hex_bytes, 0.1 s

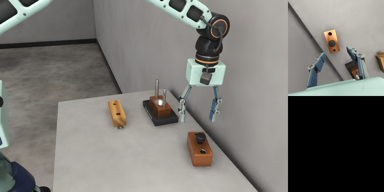R 177 393 599, -1 100 0, -100 -1 -4, 85. Base. Camera 528, 1 47 88, 100 -1 0

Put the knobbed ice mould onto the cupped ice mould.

8587E08677F47FB810630800800800
